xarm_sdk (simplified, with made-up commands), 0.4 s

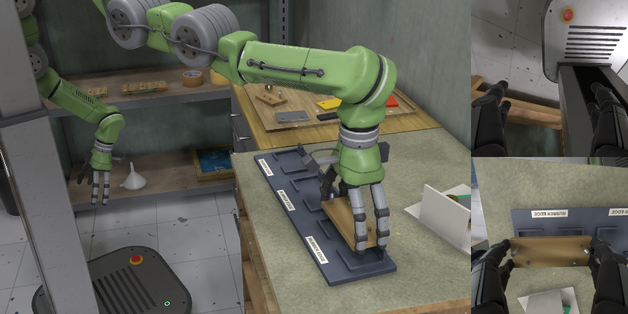R 269 -773 936, 1 0 -100, 31 95 0, 124, tips 18 -68 148, 18 72 147, -18 72 147, -18 -68 147. L 59 188 552, -42 0 -91, 0 -100 0, 126, tips 18 74 147, 18 -74 147, -18 -74 147, -18 74 147. Base. Camera -245 -1261 1465, 44 74 -50, 84 -54 -5
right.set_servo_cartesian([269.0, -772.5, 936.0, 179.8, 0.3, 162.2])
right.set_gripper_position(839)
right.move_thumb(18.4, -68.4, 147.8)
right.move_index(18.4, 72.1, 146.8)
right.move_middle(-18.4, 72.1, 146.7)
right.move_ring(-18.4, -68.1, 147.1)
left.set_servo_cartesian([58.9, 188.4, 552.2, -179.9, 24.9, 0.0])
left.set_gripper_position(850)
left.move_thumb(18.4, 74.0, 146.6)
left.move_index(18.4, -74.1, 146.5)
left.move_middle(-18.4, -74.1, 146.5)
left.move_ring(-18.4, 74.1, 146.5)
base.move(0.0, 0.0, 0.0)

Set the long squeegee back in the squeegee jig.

right.set_servo_cartesian([269.8, -772.0, 907.0, 179.8, 0.4, 162.2])
right.set_gripper_position(739)
right.move_thumb(18.4, -48.4, 151.6)
right.move_index(18.4, 38.6, 152.9)
right.move_middle(-18.4, 38.6, 152.8)
right.move_ring(-18.4, -30.1, 150.9)
left.set_servo_cartesian([58.9, 188.6, 552.2, -180.0, 24.9, 0.0])
base.move(-0.1, -0.1, 0.0)
